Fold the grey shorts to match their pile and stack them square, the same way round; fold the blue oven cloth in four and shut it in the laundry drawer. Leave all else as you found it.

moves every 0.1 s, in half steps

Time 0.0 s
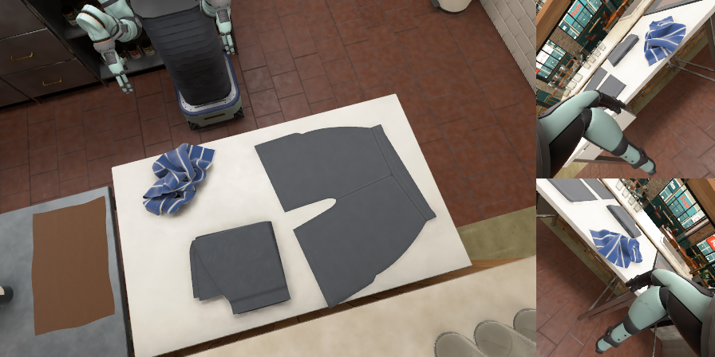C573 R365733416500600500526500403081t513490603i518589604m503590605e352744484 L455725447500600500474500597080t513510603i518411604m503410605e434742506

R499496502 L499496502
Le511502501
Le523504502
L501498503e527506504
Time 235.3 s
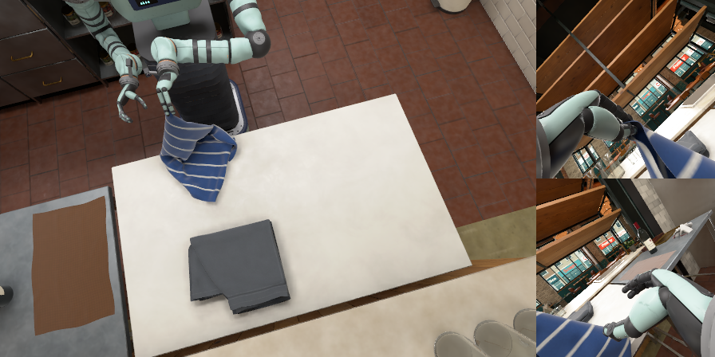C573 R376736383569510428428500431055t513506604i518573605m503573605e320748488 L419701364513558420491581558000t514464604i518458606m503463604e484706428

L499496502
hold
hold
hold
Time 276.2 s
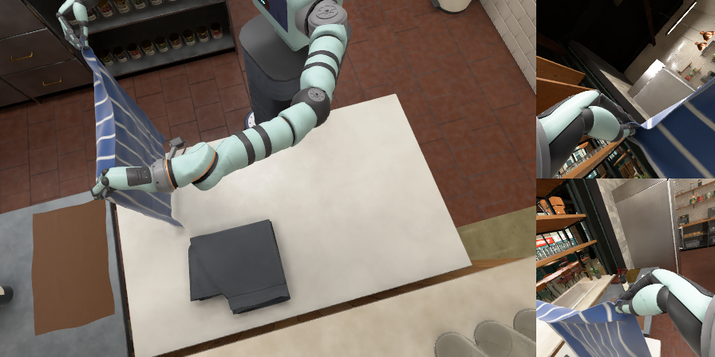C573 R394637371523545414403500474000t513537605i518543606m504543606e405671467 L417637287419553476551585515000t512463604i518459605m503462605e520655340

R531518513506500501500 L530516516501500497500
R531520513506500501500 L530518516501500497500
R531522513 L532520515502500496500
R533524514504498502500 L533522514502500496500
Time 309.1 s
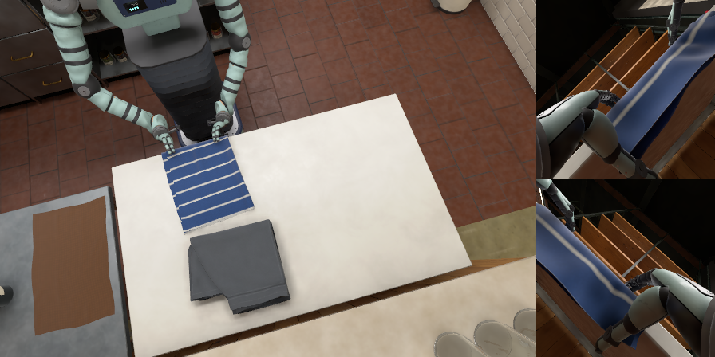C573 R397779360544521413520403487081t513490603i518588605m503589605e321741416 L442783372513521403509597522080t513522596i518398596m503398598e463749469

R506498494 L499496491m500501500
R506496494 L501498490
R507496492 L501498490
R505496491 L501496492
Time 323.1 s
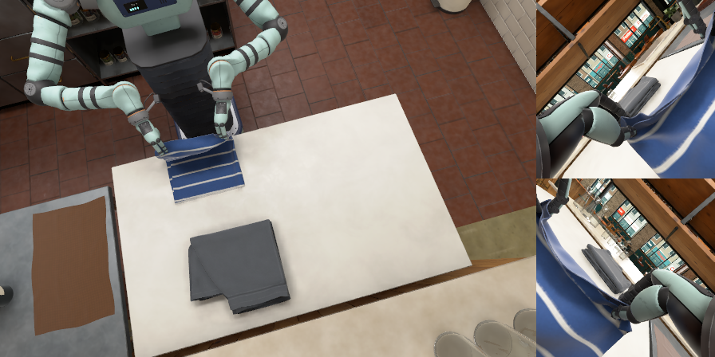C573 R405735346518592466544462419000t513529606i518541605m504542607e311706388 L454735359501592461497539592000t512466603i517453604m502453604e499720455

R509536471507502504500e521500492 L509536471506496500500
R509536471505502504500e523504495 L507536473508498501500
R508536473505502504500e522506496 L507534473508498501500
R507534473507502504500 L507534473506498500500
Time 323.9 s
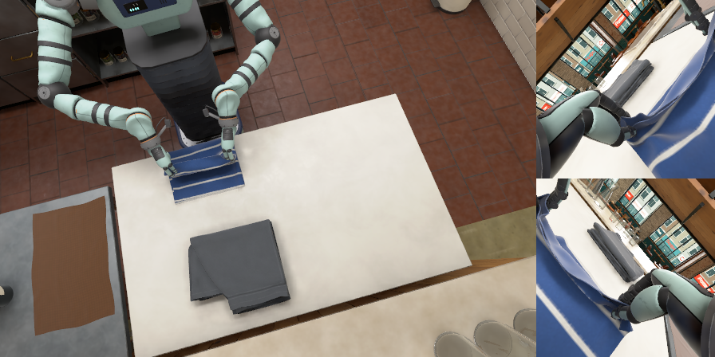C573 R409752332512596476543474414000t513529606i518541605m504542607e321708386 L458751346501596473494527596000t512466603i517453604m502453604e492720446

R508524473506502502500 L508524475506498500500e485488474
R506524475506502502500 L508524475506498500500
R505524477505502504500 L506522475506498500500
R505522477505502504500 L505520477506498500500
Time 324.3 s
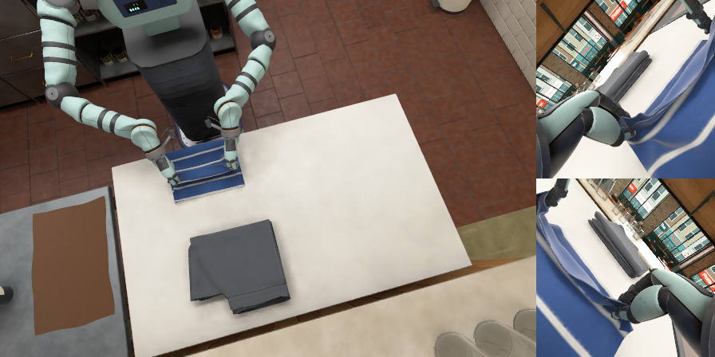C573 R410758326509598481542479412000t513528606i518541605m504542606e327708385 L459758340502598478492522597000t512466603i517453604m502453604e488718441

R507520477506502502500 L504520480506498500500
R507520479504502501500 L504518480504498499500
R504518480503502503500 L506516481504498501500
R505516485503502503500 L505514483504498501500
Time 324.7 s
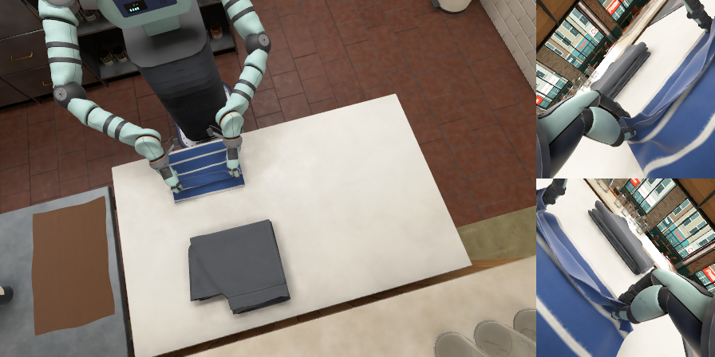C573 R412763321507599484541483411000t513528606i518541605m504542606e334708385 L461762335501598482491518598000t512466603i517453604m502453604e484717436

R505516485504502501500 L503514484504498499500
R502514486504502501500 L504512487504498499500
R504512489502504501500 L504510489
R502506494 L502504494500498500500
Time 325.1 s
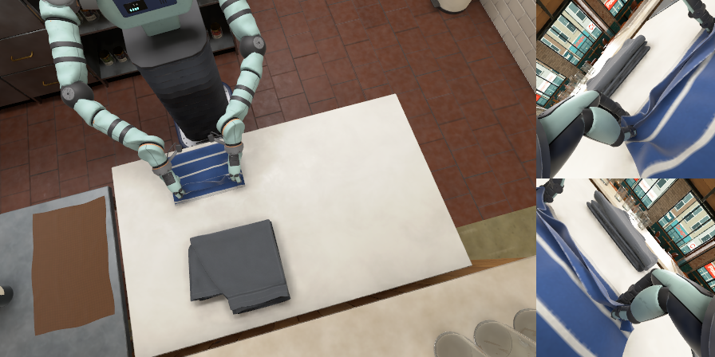C573 R413767318506599487540485409000t513528606i518540605m504542606e340708385 L462766332502599485490515598000t512466603i517453604m502453604e479715433

L500498500500498500500
hold
hold
R497496501i497479488 L499494502
R499494502t503532486i498485492m500490494 L499492502t503479490i500514494m501507497
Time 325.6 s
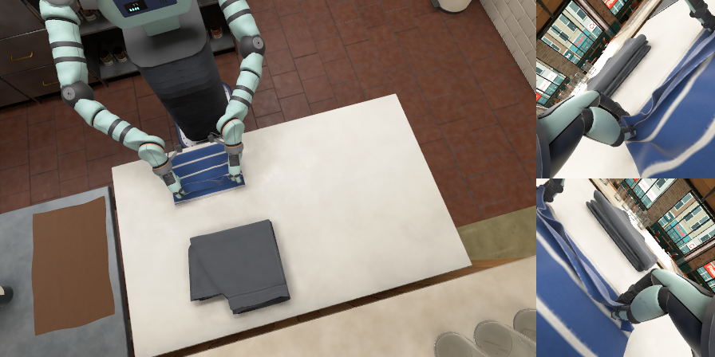C573 R413767318506599486540485409000t513528606i518540605m504542606e340708386 L462765332502599485489515598000t512466603i517453604m502453604e479715432

R500492500t501514494i499499498m499501497 L499492502t501497498i501501499m501497500
R498492499t500507498i500503500m499502498 L498492499t501505501i500497501m501497501
R500492494t500500499i500509500m499508499 L500490494t500512501i500490501m501491501
R500492487t500501499i500505500m500504500 L503490490t500509501i500494501m500496500
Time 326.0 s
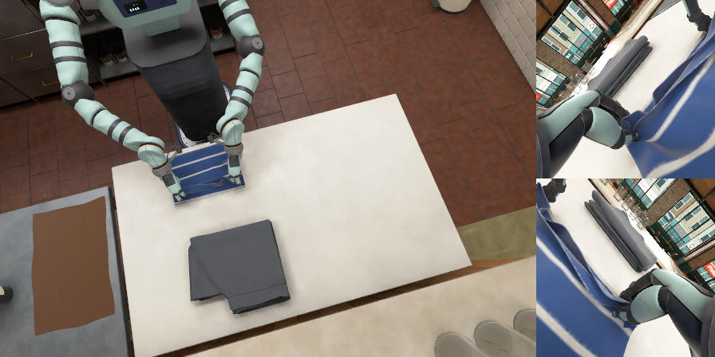C573 R413766317506599486539485409004t513530605i518547605m503547605e341708385 L462764330502599485489515598012t513473604i518448605m503447605e478714431

R499492483t500495499i500510500m500509500 L505492485t500510501i500492500m500493500
R500490479t500498500i500503500m500503500 L507490479t500502500i500498500m500499500
R499488477t500493500i500506500m500506500 L507486477t500506500i500494500m500494500
R501484477500500500500t500497500i500502500m500502500 L505480478t500502500i500498500m500498500
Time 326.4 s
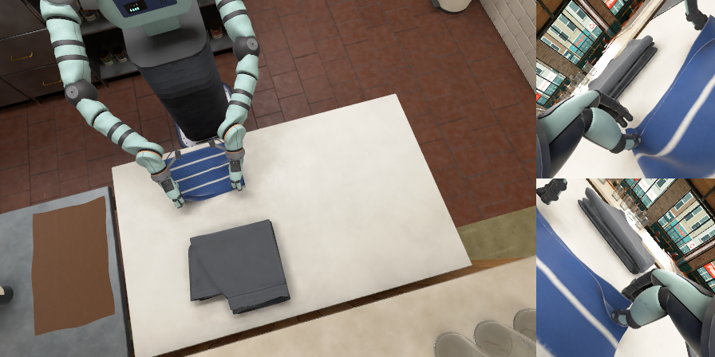C573 R413765311506599487539485409015t512526604i518554605m503553605e345706385 L463763325501599485489515598024t513479604i518442605m503443605e475711427

R499478483t500492500i500507500m500507500 L502474486t500506500i500494500m500494500
R499470491t500497500i500502500m500502500 L501464492t500502500i500499500m500498500
R497464503t500493500i500506500m500507500e492482491 L501456504t500507500i500494500m500493500
R498462512t500490500i500509500m500509500e484482491 L498454512t500506500i500494500m500494500
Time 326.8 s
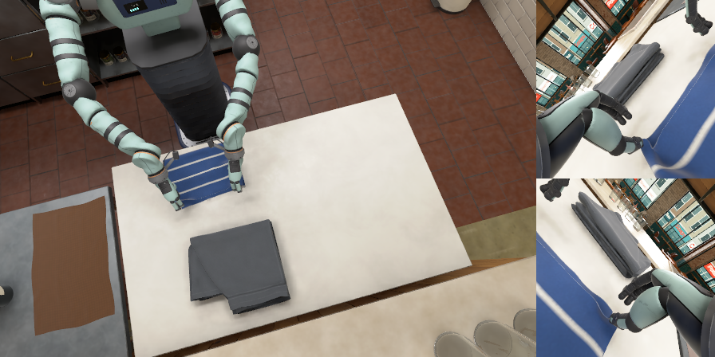C573 R413760309506599487539485409024t512521604i518558605m503558605e345702384 L464756323501599485489515598031t513483604i518439605m503439605e475707426

R498474512i500509500m500509500 L498468512
hold
hold
hold
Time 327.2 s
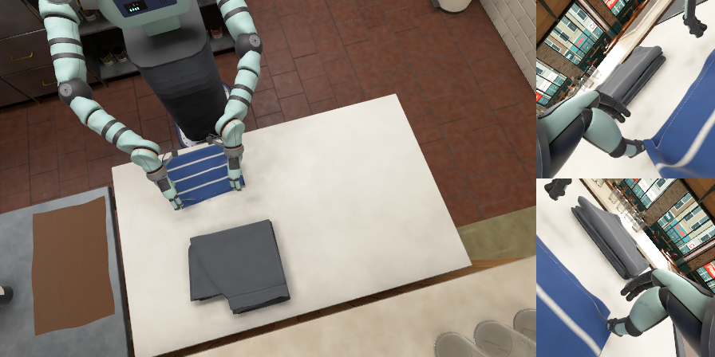C573 R413757310506599487539485409042t512512604i518566605m503567605e343701383 L464753325502599485489515598041t513487604i518433605m503434605e477707427

R497496516502500501500t500498500i500502500m500502500 L491496514502498501500t500503500i500498500m500498500
R495496530504502501500 L483496526504498499500
R495496536505504504500t500492500i500507500m500507500 L479498533506498500500t500508500i500493500m500492500
R494498540505504504500t500498500i500502500m500502500 L476500536506496502500t500502500i500498500m500498500
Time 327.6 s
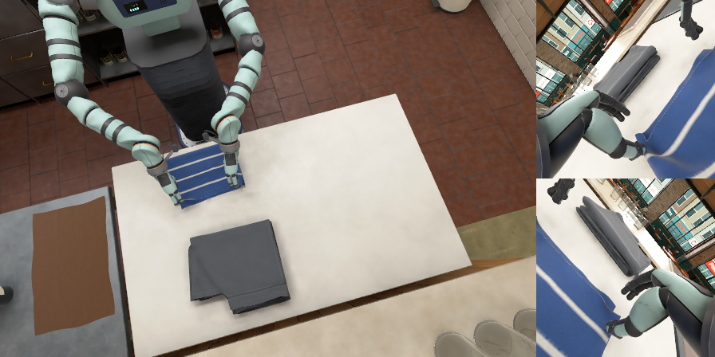C573 R412757316504599489538488408050t512508604i518571605m503571605e340702383 L460753330502599488487512598051t512492604i518429605m503429605e479709429

R494502540506504502500t501494500i500506500m500506500 L476500536506494502500t500506500i500494500m500494500e510508509
R494504540508506502500t501498500i500502500m500502500 L476504536508494501500t500502500i500498500m500498500
R495508536508506502500t500492500i500507500m500507500 L479510533508496501500t500508500i500493500m500492500
R497514535508504502500t500498500i500502500m500502500 L480518531508496502500t500502500i500498500m500498500
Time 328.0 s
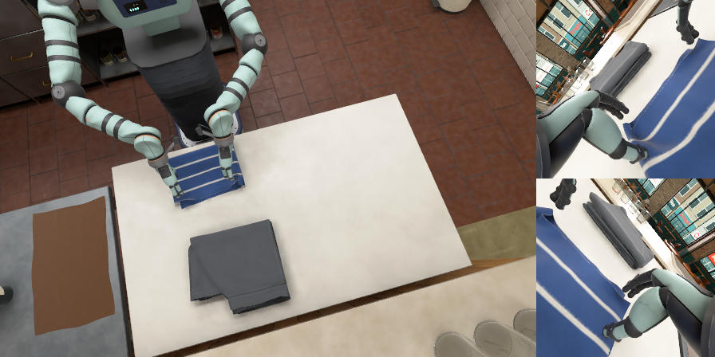C573 R411758323503600493535493406057t513504605i518574605m503574605e336704383 L456755336502600493483507598058t512496605i518425606m503425605e481712431

R499518531505504504500t500493500i500506500m500507500 L483526528508496502500t500507500i500493500m500494500
R498522525505504504500t500497500i500503500m500503500 L486530525506496500500t500503500i500497500m500497500
R500524521506504502500t500492500i500508500m500508500 L488530519504496501500t500508500i500492500m500492500
R499522516504504501500t500494500i500507500m500506500 L491526514504496501500
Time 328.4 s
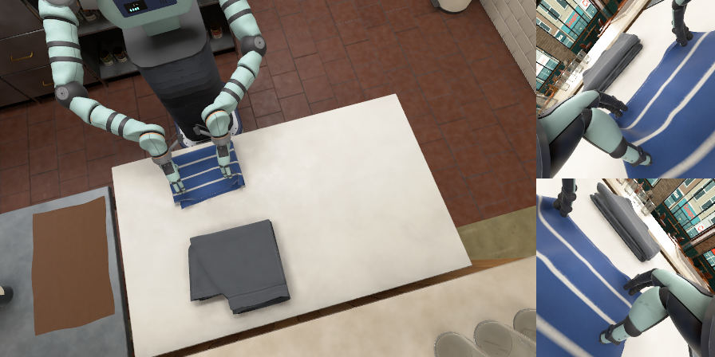C573 R411764329501600498532497405070t513498605i518581606m503581605e336707384 L453761341500600497480503598071t512502605i518418606m503419605e480716433

L495516509
R499500504
R499498504
hold
hold
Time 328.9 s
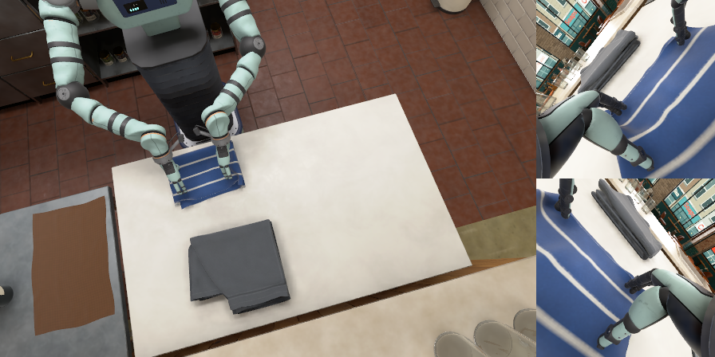C573 R411766330500600498531498405079t513493604i518586605m503585605e337708385 L452764342501600498479502598079t512507604i518415605m503415605e479717434

R499496502
hold
R499498502 L499498502
R499500502 L499500504
R499502502 L499502504
R499502504 L499502502
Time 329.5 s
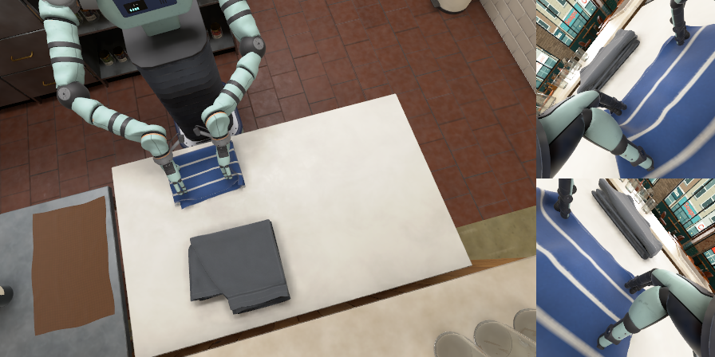C573 R411767330500600498531498405079t513493604i518586605m503585605e337708385 L452765342501600498479502598079t512507604i518415605m503415605e479717434

R499502504 L499500502
R499500502 L499500502
R499500502 L499500502
R499500502 L499500502
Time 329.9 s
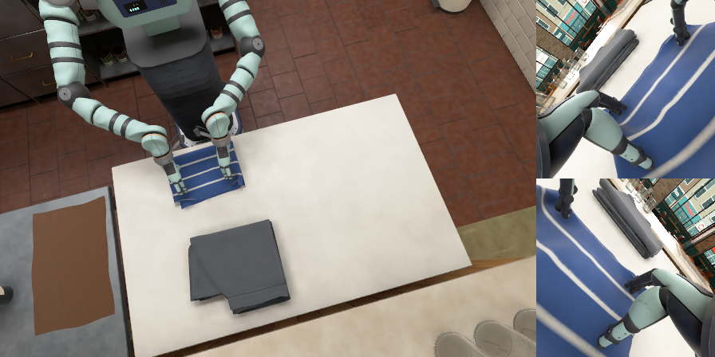C573 R411767330500600498531498405079t513493604i518586605m503585605e337708385 L452765342500600498479502598079t512507604i518415605m503415605e479717434

R499502502 L501500503
R499502504 L501500504
R498500508 L498500508
R496500511 L496500511
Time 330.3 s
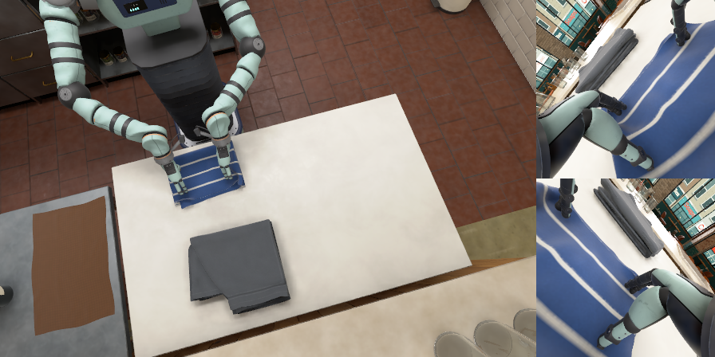C573 R410768330500600498531498405079t513493604i518586605m503585605e337709386 L452766343500600498479502598079t512507604i518415605m503415605e479718434

R495502517 L497500516
R493502523 L495500522
R492502527t500499500 L493502523
R493504529 L492502525
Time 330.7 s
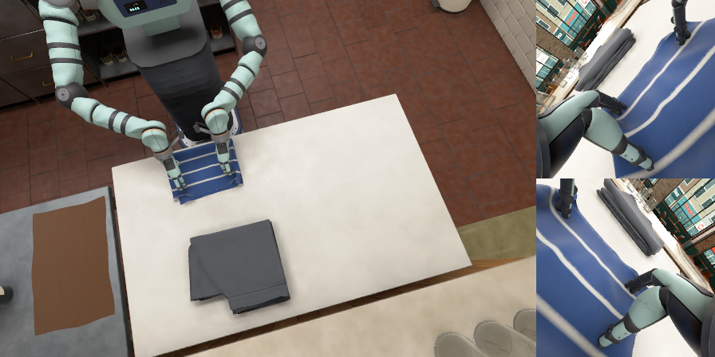C573 R409769335500600498531498405079t512494605i518586605m503586605e334710386 L451767347501600498479502598079t512507604i518415605m503415605e480720437

R492502531 L493502529
R492502533 L493502529
R490502532m501500500 L491504529
R490502532t501498500 L492502527
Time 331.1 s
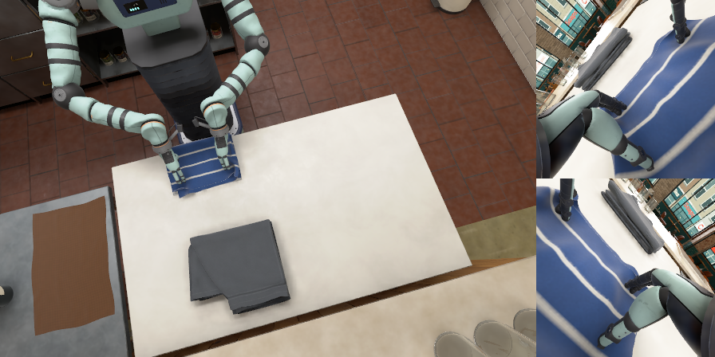C573 R407769341500600498531498405079t512494605i518586605m504586605e330712387 L449768353501600498479502598079t512507604i518415605m503415605e482723441

R490504532 L493502527
R490502531 L493502527
R491502529 L492504525
R492504525 L493502521t501501500
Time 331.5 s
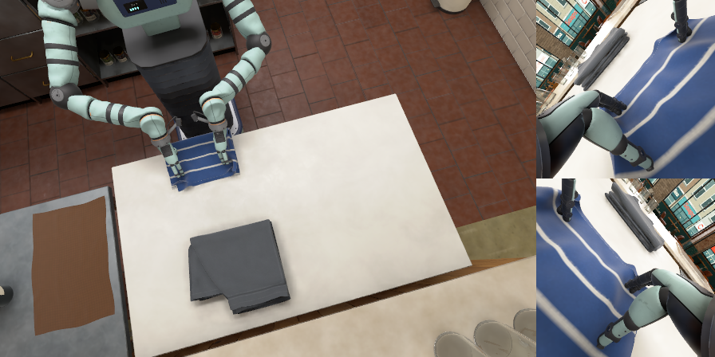C573 R406769347500600498531498405079t513494604i518586605m504585605e326714388 L448769358501600498479502598079t512507604i518414605m503414605e484725444

R494502519t500498499m500501500 L495502517
R498502514 L498502512
hold
Rm499501500 L499502502t501500500
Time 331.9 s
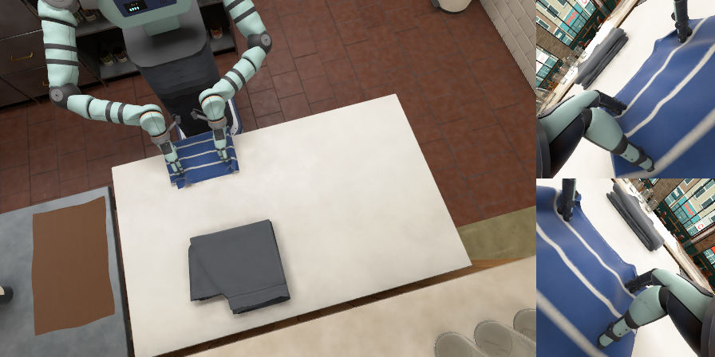C573 R405769349500600498531498405080t513494604i518586605m504586605e325714389 L447769360500600498479502598080t512507604i518414605m503414605e485726446

hold
Rt500497499 Lm501500500
hold
Lt502499500
Rt500498500i500501500m500500501
R499498502t500504501i500498500m500498500 L499498502t501499501m500501500
R499484502t500510502i500494501m500496500 L499482502
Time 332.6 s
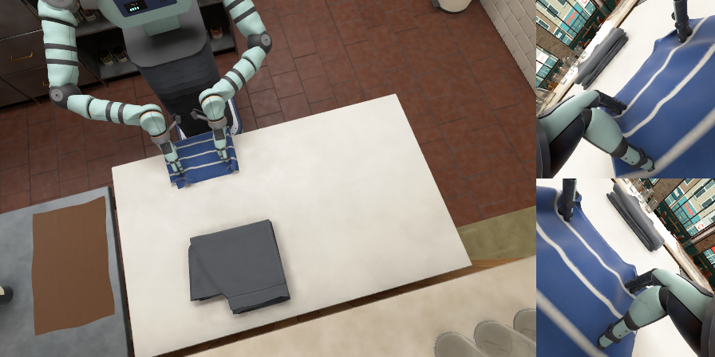C573 R405769349500600498531498405079t513493604i518585606m503585605e325714389 L447769360501600498479502598080t513507604i518414605m504414605e485726446

R497470501t500516503i500491502m500494500 L500464500t500498501i500501500
R497462501t500515502i500493501m500494500 L499456502t500495501m500501500
R497464503498500499500t500505501i500501500m500498500 L502460507498500499500t500490502i499504501m500503500
R494468506496500499500t500487498i500511498 L507464513494500498500t499500500i499500500m500501500
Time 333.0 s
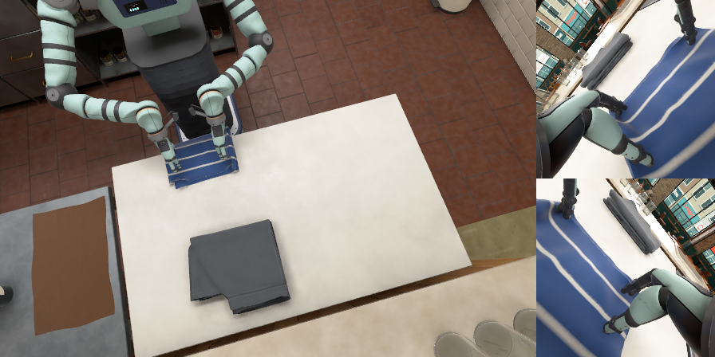C573 R405762349500600498531498405054t513509607i518573608m503579605e324712388 L448761361501600498479502598074t513502605i518416606m504416605e486724445

R489470509492498498500t500486497i500511497m500504500 L513466519490500499500t500496501i500504501m500503501
R482470511487498496500t500491498i500508498m500503500 L523468528486500498500t500503499i500500499m500501500
R476472511482498492500t500502500i500502499m501500500 L530468539480500496500t500499500i501500500m500502500
R469474513478496491500t500499500i500501499m500501500 L537472547475500494500t500489501i500506501m500505500
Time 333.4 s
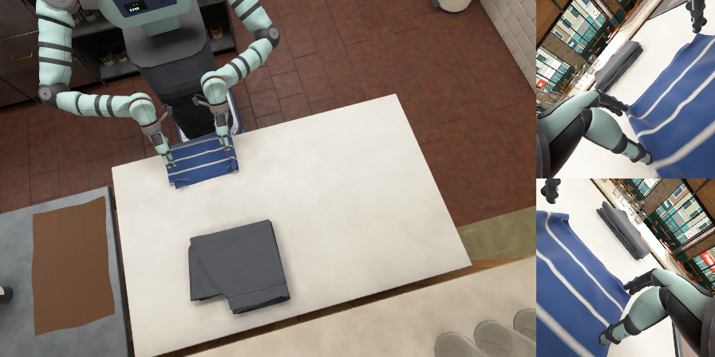C573 R402757350503599490532489406073t513497605i518582606m503582605e317711389 L451755365502599489479511597070t513501606i518419606m504418605e493725453

R464476516476496490500t500502500i500502499m500498500e447498515 L544476554471500493500t500500499i500503500m500502500e550500574
R459480516473496492500t500498499m500501500 L551478558468500494500t500498500i500502500m500502500e551494585
R457486516471496491500t500499499i500503498m500499500 L555482557466500494500t500492500i500506500m500504500e546494594
R458490512472496489500 L557490553467498492500t500501499i500500499m500501500e538492594
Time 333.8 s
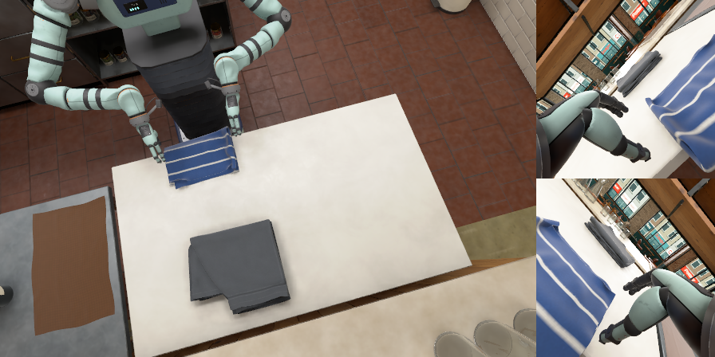C573 R393752353512594469533466412071t513498605i517580607m503582605e305712393 L464749377507593463481537591062t513496606i518423606m504422605e504724472

R459494510474496490500t500500499 L555496547469498492500t500500499i500499500m500502500e527490588
R458498508476496490500t500501500 L554502540471500493500t500490499i500506500m500506499
R459502504478496491500 L555508538473500492500t500501499i500502499m500502500
R459502504478496491500t500503501i500506498m500499500 L555514538473498492500i500500499
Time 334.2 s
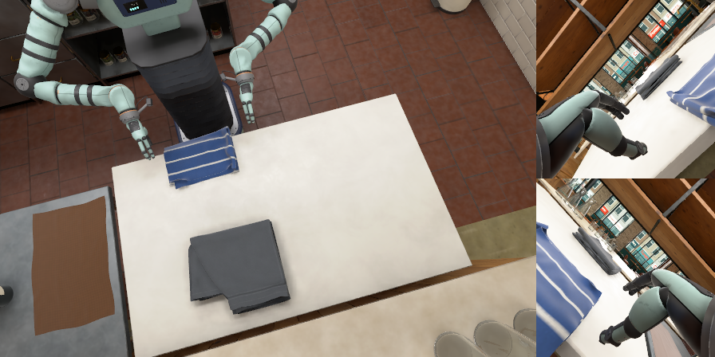C573 R385751354520586453533449421070t513498604i517579607m503581605e294712400 L476749386512582444483557580050t513490605i518428606m504427605e508722491

R459500504480496491500t500508501i500504499m500498500 L556520536473498493500t500503499m499500500
R460500502480496491500t500501500i500503498m500499500 L556526535475498494500t500501500i500501500e483512568
R460502502480498491500 L557530533475498494500t500499500i500503500m500503500e476518562
R460502502482498492500 L556532530475496494500t500496500m500501500e466528554
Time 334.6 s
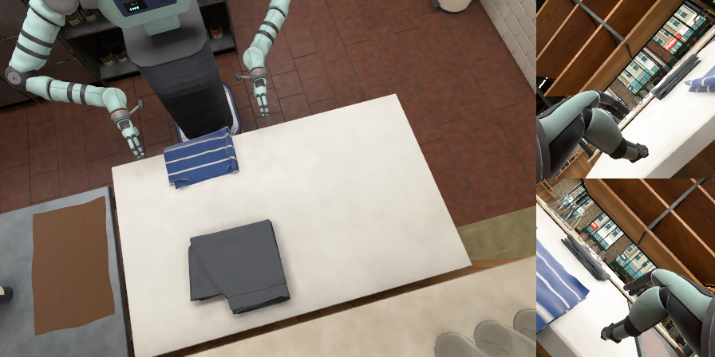C573 R376751354527576441531435431066t513501605i517580607m503580605e286712407 L488754392516569430485572567055t513494605i518426605m503427605e505724506

R460500500482496492500 L554536530477496493500t500491500i500504500m500503500
R463500499483498493500 L552538527479498493500t500499500i500501500m500501500
R465500499485498493500m500499500e480492517 L550540526480498496500t500494500i500505500m500504500
R467500498486498491500t500506501m500498500 L547540523482496496500t500502500i500502500m500502500
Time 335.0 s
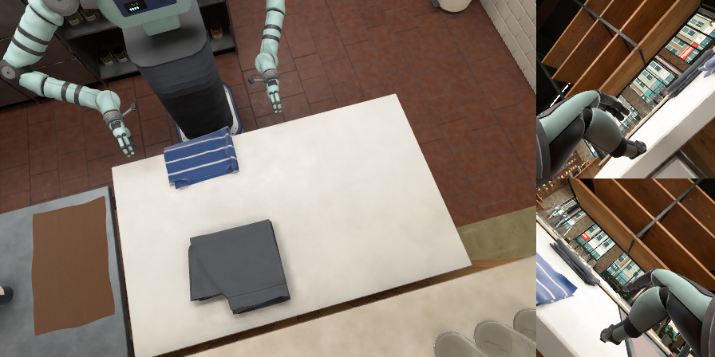C573 R368751354532567433529425440067t513500605i517579607m503580605e280710412 L500762398520556420487583555047t513489605i518429605m503429605e498730513

R470500497487498494500t500501500i501505498m500499500 L542536520483496495500t500501500i500502500m500502500
R471498497489498494500i501503498 L539532516485498495500
R477498499489498494500 L533528515486500498500
R487498500t500498500 L517514507
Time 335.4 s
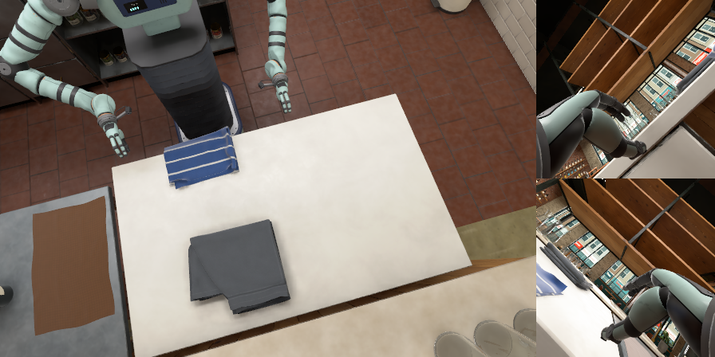C573 R363751353536560428526420446065t513501605i518580607m503578605e277710415 L508769401523547415488588546046t513490605i518431605m503431605e498731511

Rt500499500i500503498 L503502503
Ri500503498
Rt500503500i500506498m500499500
Rt501511501i500501500m500496500 B500501500
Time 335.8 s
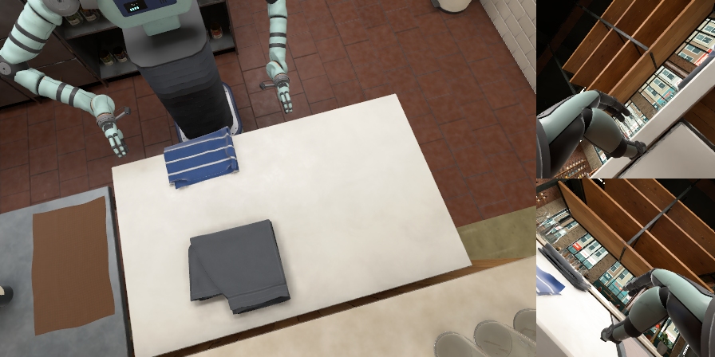C573 R362751353536558427526419448065t512501605i518580607m503578605e277710415 L509770401523545414488589544046t513490605i518431605m503431605e498731510

Rt501520500i500495501m500493500 B497509500
Rt500497500i500505499m500501500 B491522500
R506494508i500504498 B486535500
Ri500505498 B482545500
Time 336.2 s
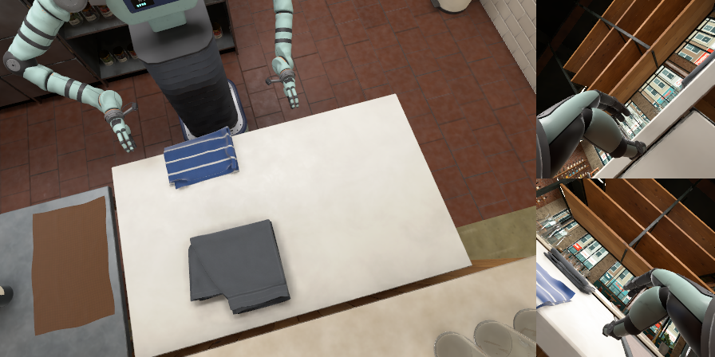C573 R370752360537558427526419448063t513504605i518581607m503577605e284710421 L518770408523545414489589544046t513490605i518431605m503431605e505731517

Rt500494499i500502499 B480551500
Rm500501500 B479552500
B481548500
Rt500503500i500505499m500499500 B485540500
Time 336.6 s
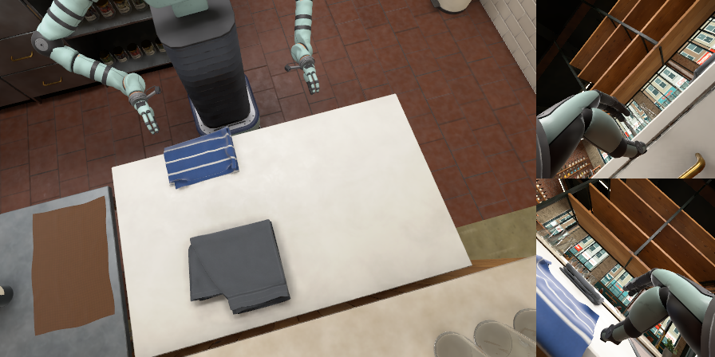C573 R390751376536558427526419448066t513500605i517579607m503578605e303710436 L538770424523545414488589543046t513490605i518431605m503431605e524731531

Rt500512501i500499500m500496500 B489529500
Rt501519500i500494501m500493500 B494515500
Rt500496500i500506499m500502500
Rt500490499i500503498m500504500
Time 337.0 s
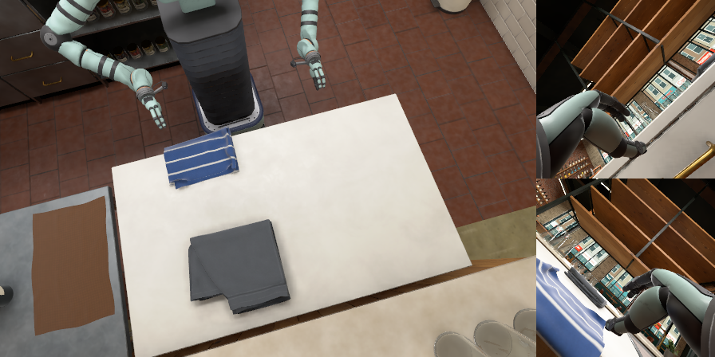C573 R395751379536558427526419448051t513512605i517578607m503574605e309710442 L542770428523545414488589544046t513490605i518431605m503431605e530732537

Ri500502498
Ri500497499
Ri501500500
Ri500499500
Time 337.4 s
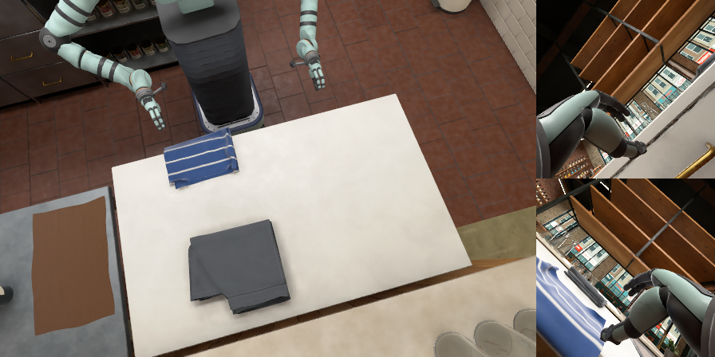C573 R394751379536558427526419448067t513500604i518580605m503579605e309710441 L542770427523545414488589544046t513490605i518431605m503431605e530731536

Ri500499500
hold
hold
hold
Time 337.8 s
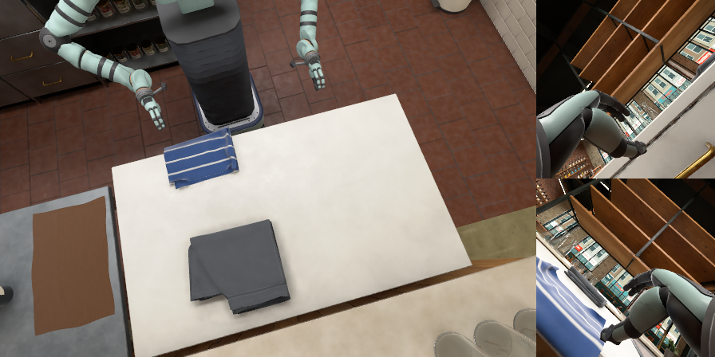C573 R394752379536558427526419448066t513500604i518579605m503579605e309710441 L542770427523545414488589544046t513490605i518431605m503431605e530731536

E511500
E535500
E559500
E567500
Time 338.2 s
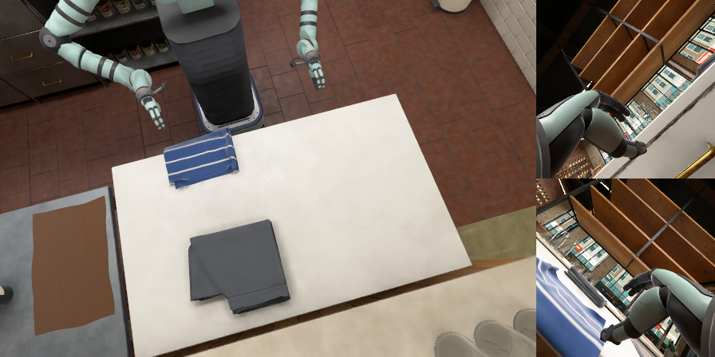C573 R394751379536558427526419448066t513500604i518579605m503579605e309710441 L542770427523545414488589544046t513490605i518431605m503431605e530731536

E552500
hold
hold
hold
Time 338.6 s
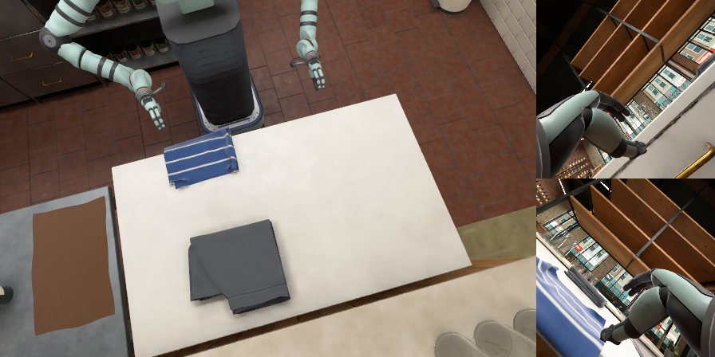C573 R394752379536558427526419448066t513500604i518579605m503579605e309710441 L542770427523545414488589544046t513490605i518431605m503431605e530731536

hold
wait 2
L500512493504496501500t500499500i500501500m500501500
L501528481508494503500t500496500i500503500
L501540474512490504500t501485498i500509499m500505499
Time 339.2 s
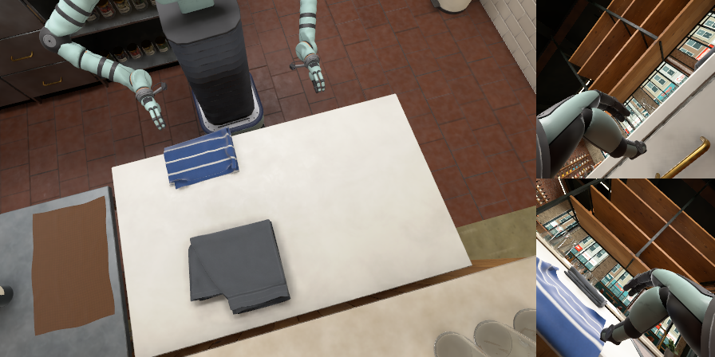C573 R394751379536558427526419448066t513500604i518579605m503579605e309710441 L542774425524548416486588546044t513489605i518432605m503432605e529733534

L500546471514488505500t500496500i500504500m500505500
L500548468515488506500t500498500i500504500m500505500
L500548468515488506500t499500500i500503500m500504500
L501542474514490505500t500499500i500501500m500501500
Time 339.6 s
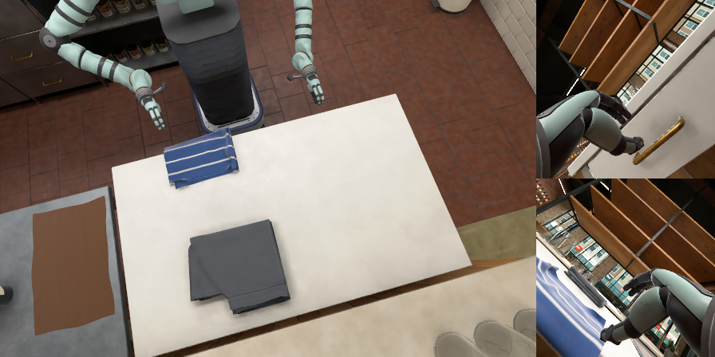C573 R394751379536558427526419448066t513500604i518579605m503579605e309710441 L543785418529558424479582554032t513483604i518438605m503437605e524739526

L500532478512492504500t500491499i500506499m500502500
L500516490t500500501i500501500
L500504500t500496500i500503500m500502500
Lt500503500i500499500
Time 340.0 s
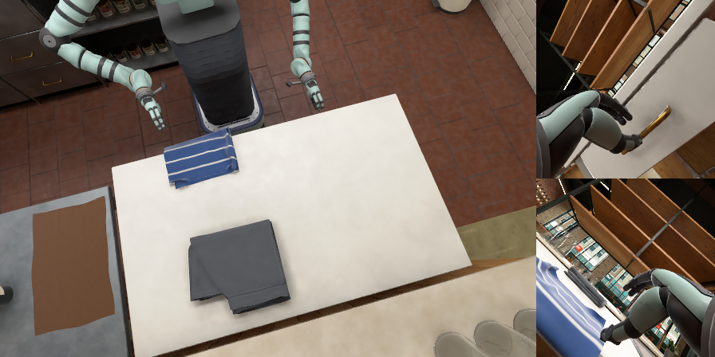C573 R394752379536558427526419448066t513500604i518579605m503579605e309710441 L543790415531562428476578557026t513479604i518442605m503439605e521741521

Lt500502500i500499500
L500496500t500502500i500499500m500501500
L502500497
L502502494
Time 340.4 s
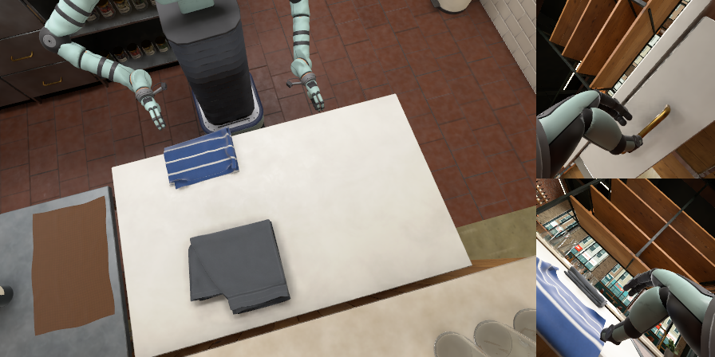C573 R394751379536558427526419448066t513500604i518579605m503579605e309710441 L543791415531562428476578557027t513480604i518441605m503440605e521741521

L502504494t500499500i500501500m500501500
L505504493t500497500
L505504493t500499500
L503504495t500497500i500502500
